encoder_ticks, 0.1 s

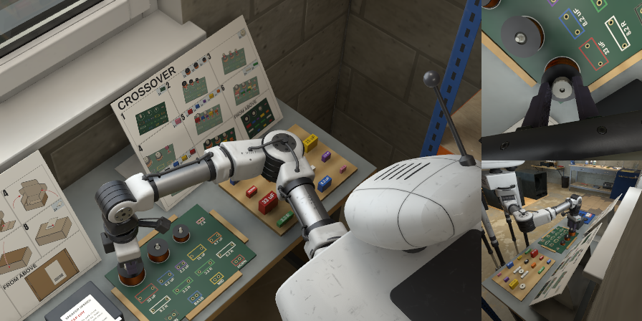R joints 24 90 -82 107 93 -98 -167, 661 233 830, 0 0 -100, -94 35 0, 30. Torso joints 518. Base. Camera -130 546 2180, 50 -39 -77, -61 -79 0
2324,3076,1114,3266,3101,937,150,30,518,0,0,2048

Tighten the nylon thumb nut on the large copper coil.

2324,3076,1114,3266,3101,937,151,25,518,0,0,2048
